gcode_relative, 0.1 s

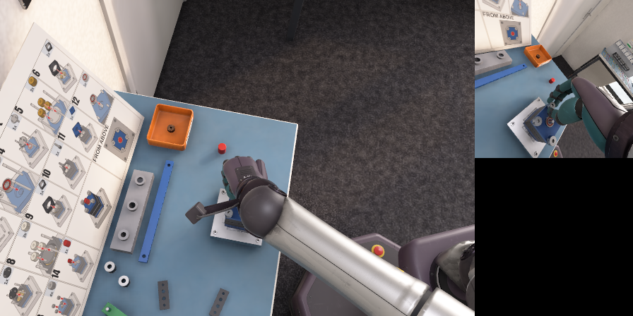R 472 -274 105, 0 0 -100, -5 -100 0, 7, tips 13 36 124, 24 58 125, 5 58 125, -10 43 56, -22 42 51. Base. Camera 584 14 925, -15 -40 -91, -97 24 6

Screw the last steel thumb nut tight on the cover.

G91 G1 X0.0 Y0.0 Z0.0 A0.0 B0.0 C0.0 S0.0
